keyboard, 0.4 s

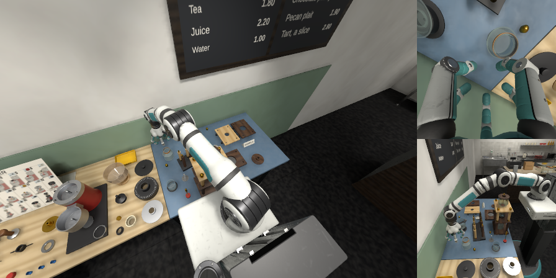R -347 830 639, 0 100 0, -99 0 -11, 66, tips 0 -42 146, 39 -13 146, 24 33 147, -24 33 147, -39 -13 147. Base. Head -25 52. Camera 972, 0 79 61, 100 0 0

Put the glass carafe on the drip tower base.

> d26 s50
